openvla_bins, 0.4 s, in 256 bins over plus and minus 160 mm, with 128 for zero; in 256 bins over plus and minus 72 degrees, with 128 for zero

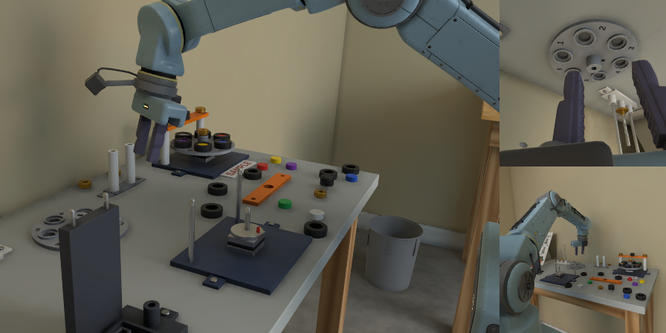R -175 -31 826, -26 95 17, 60 30 -75, 36. Base. Camera 367, 5 -95 -32

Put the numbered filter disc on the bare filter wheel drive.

66 170 110 124 158 143 127 128 128 128
